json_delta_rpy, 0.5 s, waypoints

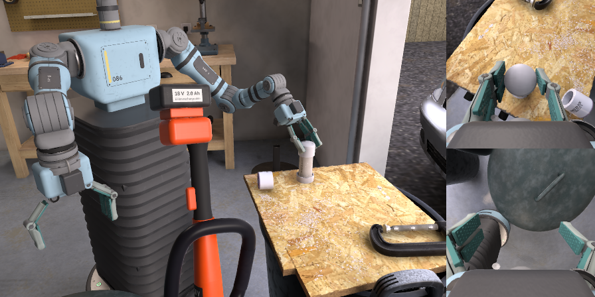R 521 -387 926, 0 0 -100, 0 -100 0, 120. L 533 338 863, 68 -11 -72, -15 -99 1, 50. Camera 1132 -566 1333, -68 62 -41, 69 72 -4

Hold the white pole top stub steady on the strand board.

{"right": {"position": {"x": 0.3, "y": 0.2, "z": 0.6}}, "left": {"position": {"x": 0.0, "y": -0.1, "z": 0.2}, "grip": 0.59}}
